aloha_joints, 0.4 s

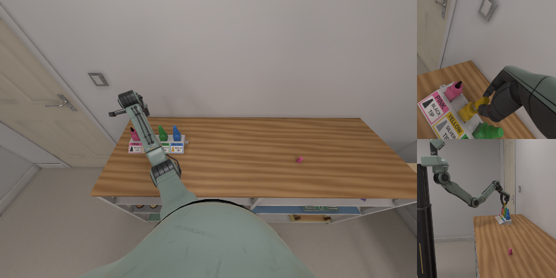R joints -37 46 80 -8 -90 10, 678 441 184, 0 0 -100, 91 41 0, 9, tips 20 35 148, 21 72 150, 8 54 76, -13 51 68. Torso joints 663. Base. Head 5 50. Camera 107 6 758, 64 5 -77, 8 -100 0
[-0.647, 0.807, 1.392, -0.135, -1.566, 0.181, 0.08, 0.020, 0.035, 0.148, 0.021, 0.072, 0.150, 0.008, 0.054, 0.076, -0.013, 0.051, 0.068, 0.663, 0.000, 0.000, 0.000, 0.080, 0.879]

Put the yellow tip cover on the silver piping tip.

[-0.647, 0.781, 1.384, -0.135, -1.532, 0.186, 0.00, 0.021, 0.045, 0.146, 0.023, 0.061, 0.147, 0.008, 0.054, 0.076, -0.013, 0.051, 0.068, 0.663, 0.000, 0.000, 0.000, 0.082, 0.880]
